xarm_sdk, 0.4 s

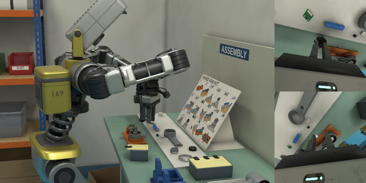R 376 -15 105, 0 0 -100, -79 -61 0, 30. L 419 146 68, 0 0 -100, -26 -97 0, 14. Base. Camera -391 -1391 604, 44 87 -23, 89 -45 1
right.set_servo_cartesian([375.9, -15.2, 105.1, 180.0, 0.3, -52.6])
right.set_gripper_position(229)
left.set_servo_cartesian([419.4, 146.5, 67.7, 180.0, -0.2, -15.1])
left.set_gripper_position(112)
base.move(0.0, 0.0, 0.0)

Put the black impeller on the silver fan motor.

right.set_servo_cartesian([439.6, -35.1, 90.9, 179.8, 0.3, -90.0])
left.set_servo_cartesian([415.3, 140.7, 68.6, 180.0, -0.2, -15.2])
left.set_gripper_position(65)
